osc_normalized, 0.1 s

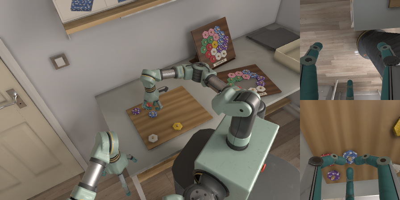R 555 -185 862, -1 -1 -100, -44 90 0, 23, tips 0 -20 132, 17 10 133, -17 10 133. L 375 253 958, 0 0 -100, 0 -100 0, 142, tips 0 82 147, 71 -41 147, -71 -41 147. Base. Camera -57 435 1781, 51 -50 -70, -78 -61 -14

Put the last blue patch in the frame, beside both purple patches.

[0.003, 0.011, 0.002, 0.000, 0.000, 0.000, 0.67, 0.000, 0.000, 0.000, 0.000, 0.000, 0.000, 0.000, 0.000, 0.000, 0.000, 0.000, 0.000, 0.000, 0.000, 0.000, -1.00, 0.000, 0.000, 0.000, 0.000, 0.000, 0.000, 0.000, 0.000, 0.000, 0.000, 0.000, 0.000]
